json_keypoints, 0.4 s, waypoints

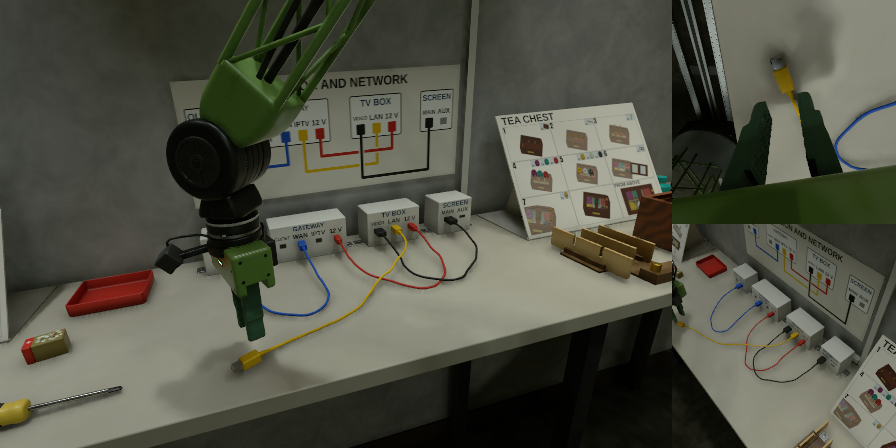R 899 283 52, 0 0 -100, 92 -39 0, 27. Base. Camera 549 554 361, 55 -76 -35, -82 -57 -6
{"arm": {"points": [898.9, 282.5, 172.1, 877.1, 292.2, 52.1, 920.2, 273.9, 52.0]}, "base": [0.0, 0.0, 0.000]}

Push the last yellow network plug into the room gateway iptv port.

{"arm": {"points": [903.5, 287.0, 119.8, 881.0, 294.1, -0.2, 925.8, 281.0, -0.3]}, "base": [0.1, 0.0, 0.000]}
